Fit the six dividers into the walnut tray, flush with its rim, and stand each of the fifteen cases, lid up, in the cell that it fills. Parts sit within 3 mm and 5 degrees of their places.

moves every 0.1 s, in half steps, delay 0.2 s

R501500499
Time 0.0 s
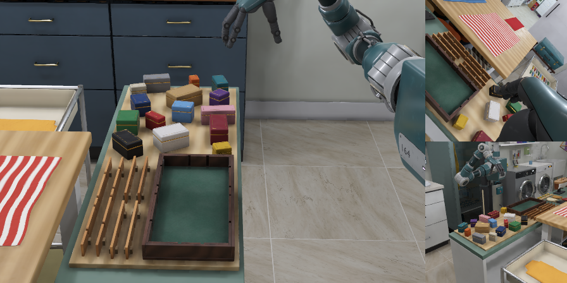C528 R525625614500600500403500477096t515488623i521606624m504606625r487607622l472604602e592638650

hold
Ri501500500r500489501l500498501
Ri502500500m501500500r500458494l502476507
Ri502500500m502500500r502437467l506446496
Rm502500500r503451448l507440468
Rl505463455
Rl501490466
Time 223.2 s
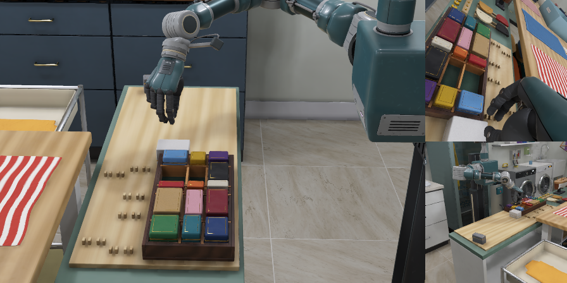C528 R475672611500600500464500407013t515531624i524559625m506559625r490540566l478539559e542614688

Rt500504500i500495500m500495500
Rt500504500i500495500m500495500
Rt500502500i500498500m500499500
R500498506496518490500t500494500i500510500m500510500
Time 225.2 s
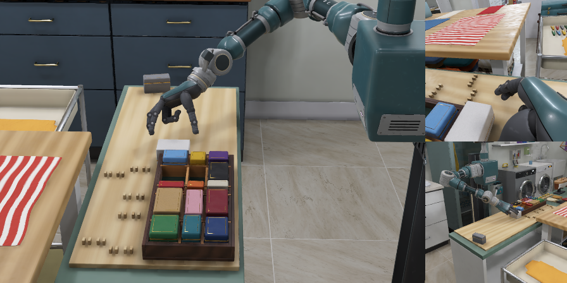C528 R475689626498571430400500503096t515491624i524603625m507603626r490540566l478539559e564624702

hold
R501502493
R503512480e487506496
R504524467e479510493
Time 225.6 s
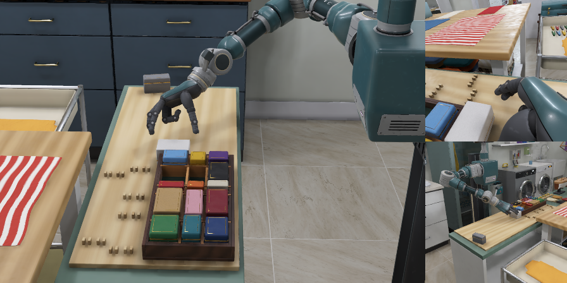C528 R475688626498571430400500503096t515491624i524603625m507603626r490540566l478539559e564624702

R505528463
R504522465
R504516476e493522496
R504510487e499518499
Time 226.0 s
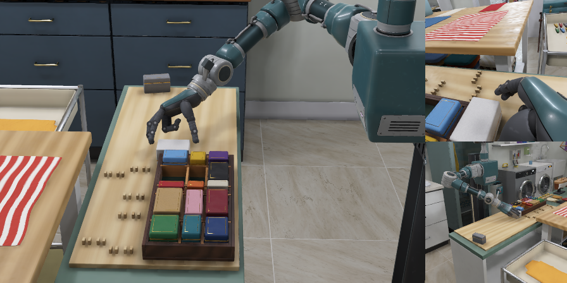C528 R475693621498571430400500503096t515491624i524603625m507603626r490540566l478539559e560626700

R503504494
hold
hold
hold
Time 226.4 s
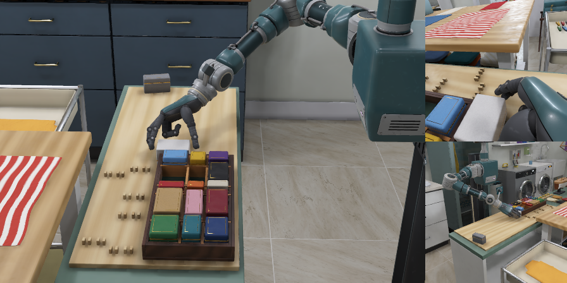C528 R475695619498571430400500503096t515491624i524603625m507603626r490540566l478539559e559630700

hold
R503498494
R504498493
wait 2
Rt500501501
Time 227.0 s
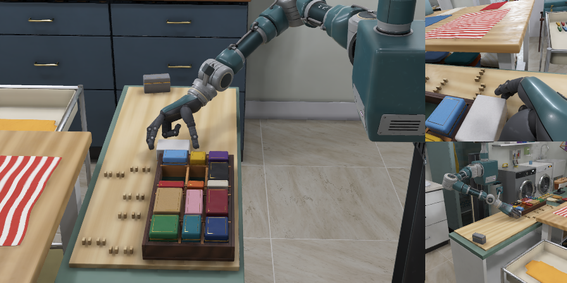C528 R475695618497571430400500503096t515491624i524603625m507603626r490540566l478539559e559630700

Rt500508501i500493501m500496500
Rt500507501
Rt500503500i500494500m500496499
Rt500498501i500496500m500496500
Ri500501500m500495500
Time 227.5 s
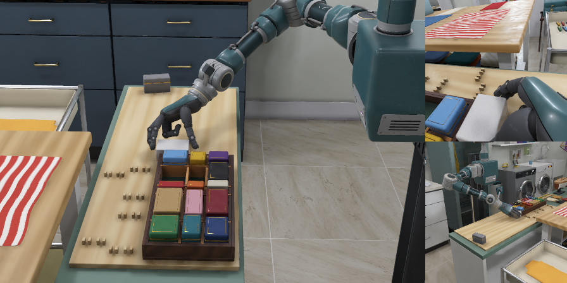C528 R476695618498571430400500503090t515494624i524597626m506600626r490540566l478539559e560630700

Rm500495500
Rm500495500
Rm500495500
Rt500505501i499497500m500498500
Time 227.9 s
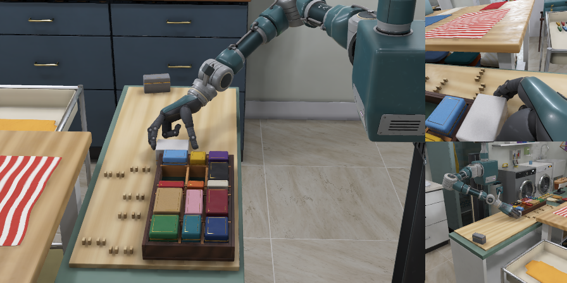C528 R475695618498571430400500503088t515493625i524597625m506595625r490540566l478539559e559630700

Rt500514503i499493501m500496500r500500497l501500498
Rt500521503i499489501m500493499
Rm500492499r500500497l501500497
Rt500517501i500492501m500489499r500500497
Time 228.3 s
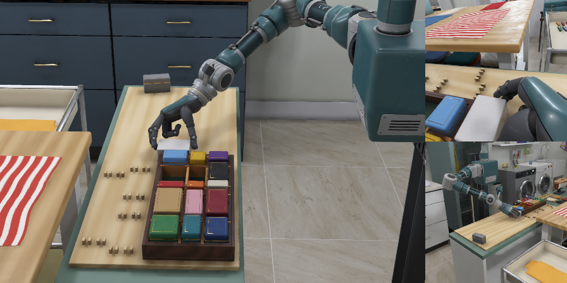C528 R475695618498571430400500503082t515496625i523594626m506592625r490540565l479539559e560630700

Rt500515501i500491501m500488499r500500497l501500498
Rr500500497l500500498
Rr500500497l500500498
hold
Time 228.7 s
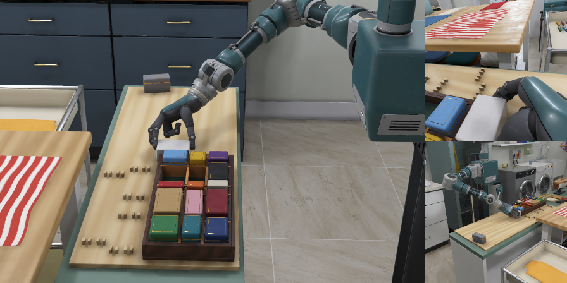C528 R475695618498571430400500503076t516500626i524592626m507592625r490540561l479539555e559630700

Rr500501497l500501498
hold
hold
R503478497i499493500r499501499l500501499
R501454496503500500500
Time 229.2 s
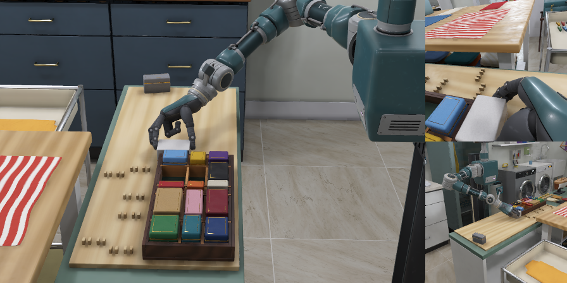C528 R475695618498571430400500503076t516500626i524591626m507591625r491541557l479540552e559630700

R500428494518498501500
R501420493537498500500r500502499l500501499
R501434496551500500500e482458490
R501460496558500498500e462456479
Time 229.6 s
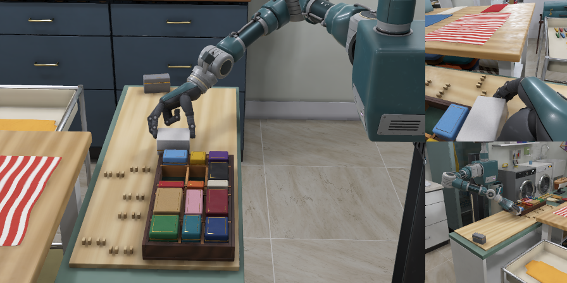C528 R475685618498577437400499502076t515500626i523591626m506591625r490542556l478541551e561626700

R499478496559500500500e449456469
R499486496559500500500e440456461
R501490496561500498500e437460458
R503496497561500498500e435462450
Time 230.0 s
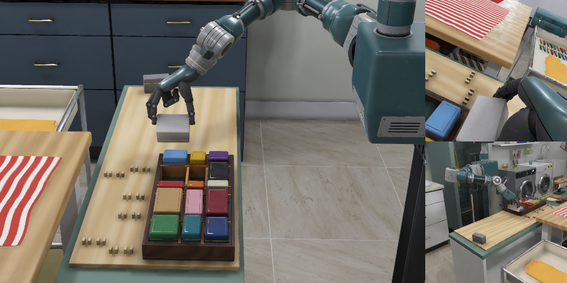C528 R475677620499598478400499503076t515500626i523591626m506591625r490543556l478542551e551615694

R501500496561498498500
R500504497559498500500
R500506497559500500500e432466418
R501512499561500498500
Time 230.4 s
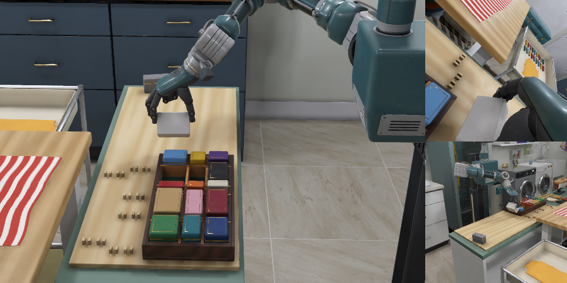C528 R475677620500599516400500502076t515500626i523591626m506591625r490543556l478542551e540609685

R500520497562500500500
R500534497558500501500
R501550499542500500500e450520420
R503558500528500500500
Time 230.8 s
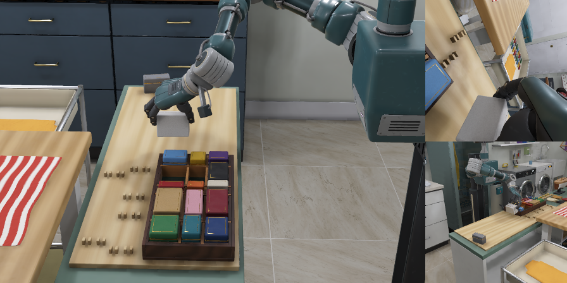C528 R475680622501582557400499503076t515500626i523591626m506591625r490543556l478542551e525604667

R503538500514500500500
R504514499
hold
hold
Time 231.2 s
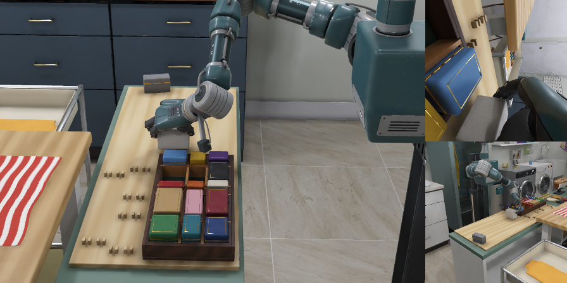C528 R475689622501571570400499503076t515500626i523591626m507591625r490543556l478542551e517608655

hold
hold
R499498499
hold
R500500500
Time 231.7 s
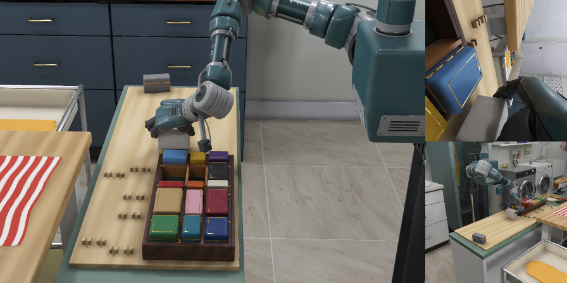C528 R475689622501571570400499503076t515500626i523591626m507591625r490543556l478542551e517608655

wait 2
R503498497
R503500497
R503504497
R501510499501500501500
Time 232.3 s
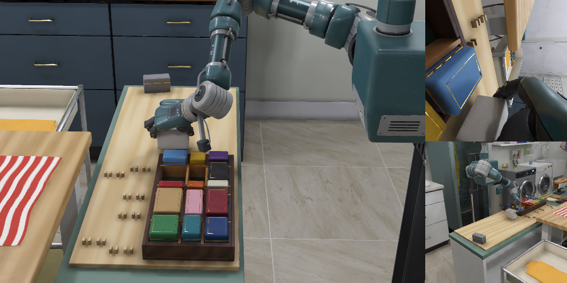C528 R475689623502571570400499503076t515500626i523591626m507591625r490543556l478542551e517609655

R501512499
R501510499
R501508499501502501500
R503510497
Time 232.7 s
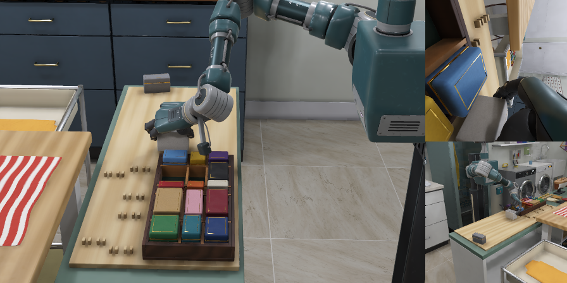C528 R475691622501571571400499503076t515500626i523591626m507591625r490543556l478542551e517610654

R503510497
R501508499
hold
R501498499t499515501i501493500m499490499
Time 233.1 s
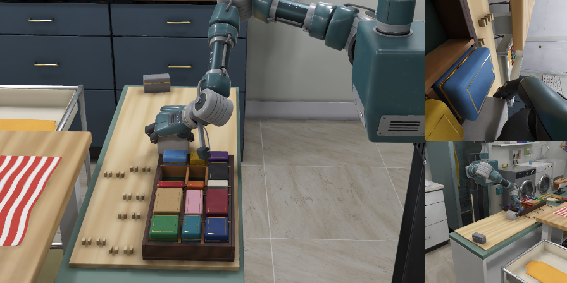C528 R475693622501571571400498504076t515500626i523591626m506591625r490543556l478542551e516612654

hold
hold
hold
hold
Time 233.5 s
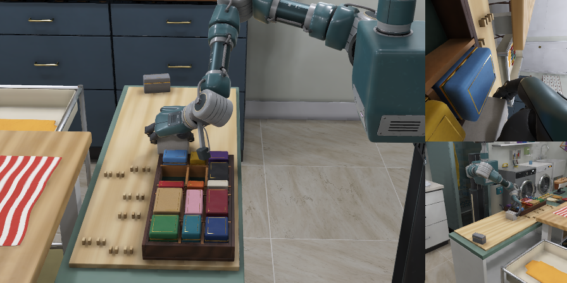C528 R475693622501571571400498504077t515499625i524591626m506591625r490543556l478542551e516612654

hold
R503498497t500508501i500497501m500495500
Rt500501500i499500500m500499500
Rt500499500i500501500m500501500
R501496496t500499500i500501500m500502500
R501492490t500498500i501502500m500502500
R501484484t500498500i500503500m500503500
R501474473t500494499i500509500m500509500r500498504l500499503
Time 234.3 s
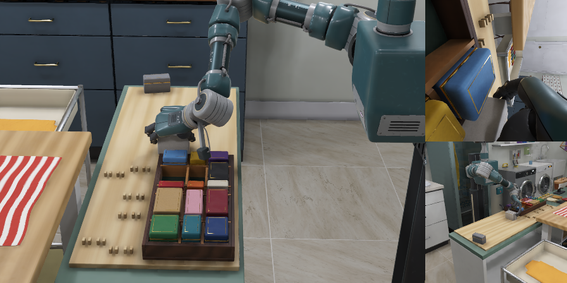C528 R475693622501571571400498504081t515497625i523593626m506593625r490543556l478542551e516612653

R503466466t500494499r500499503
R503476475t500496499r500498507l501498506
Rt500499500r500499504l500499503
R501498499r500500504l500500503
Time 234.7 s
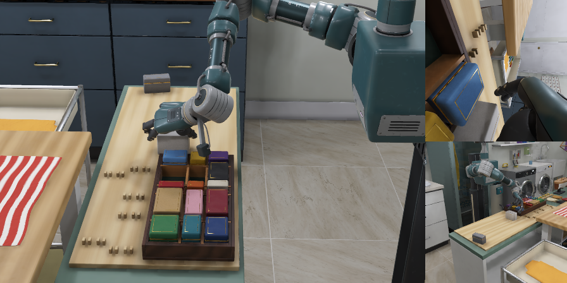C528 R475688617501571571400498504095t515491624i524602626m506601626r490542559l478541553e515610651

Rr500500502l500500502
R501494501496500501500t500501500r500500502
R501474510477500500500r500500502
R502454524455498500500r500500502l501500501e556474603
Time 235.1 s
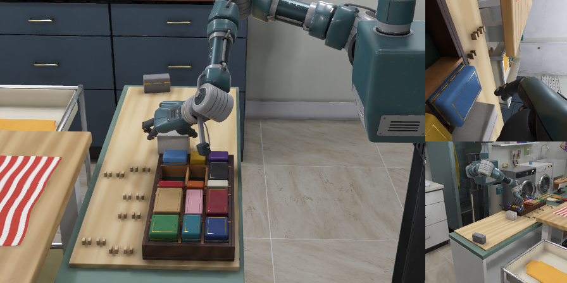C528 R475687616501571571400498504096t515491624i524602626m506602625r490541564l478540558e515609650

R505456538435498500500r500499501e586486641
R505470544424500501500r500499501e609516655
R503484545419500502500l500499501e623538643
R502492544418500501500
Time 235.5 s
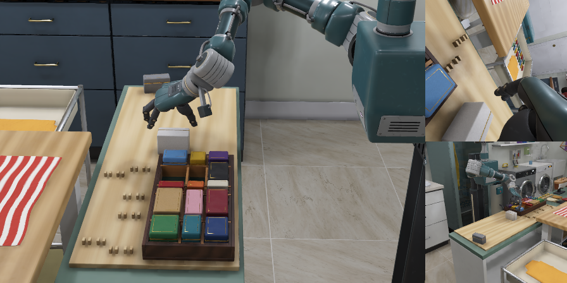C528 R475680622500591541400499503095t515492624i524602626m506602625r490541566l479540559e526606669

R503498545418498501500
R502502547419500502500
R500506542426500500500
R499512538432500500500
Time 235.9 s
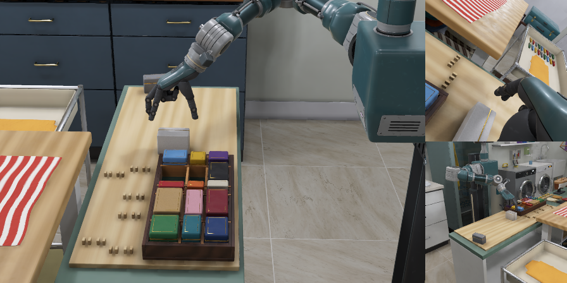C528 R475679630499599483400499502095t515492624i524602626m506602625r490540566l478539560e553615696

R497518534441500500500
R499530530451502502500
R500536523462502502500
R502524513479502502500e513530501
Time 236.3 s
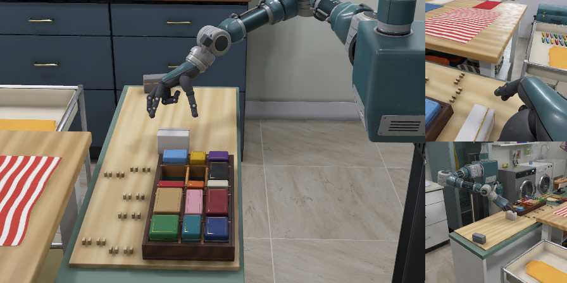C528 R475682636499580440400500501095t515492624i524602626m506602625r490540566l478539560e569624703

hold
hold
R503498494
R501502493499500499500
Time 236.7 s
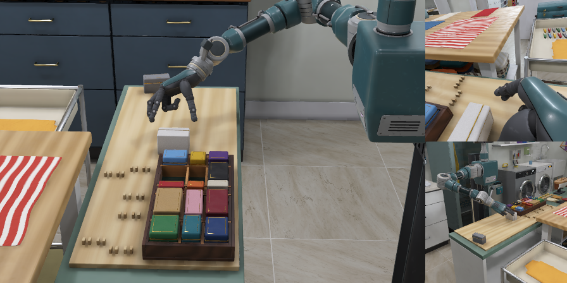C528 R475686639498571430400499502095t515492624i524602626m506602625r490540566l478539560e572629704

R503514480
R505524466
R507528462
R505526466497502500500
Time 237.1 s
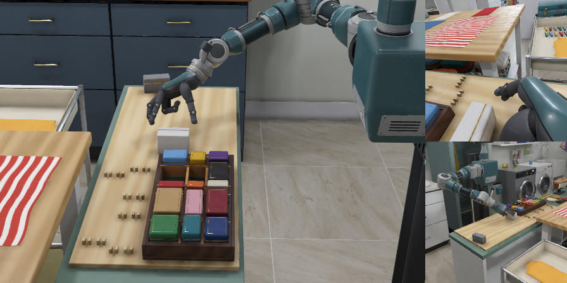C528 R475688636498571429400500502095t515492624i524602626m506602625r490540566l478539560e571630704

R504518476
R503508486
R503500491
hold
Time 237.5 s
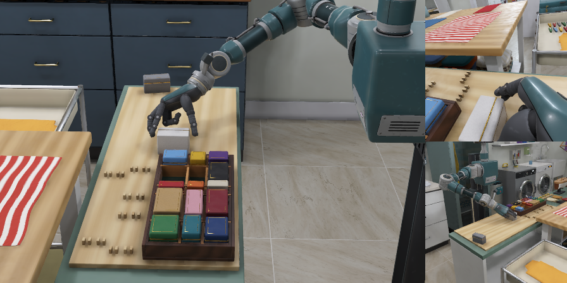C528 R475693631498570428400500503095t515492624i524602626m506602625r490540566l478539560e568631703

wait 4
R503498494
hold
hold
hold
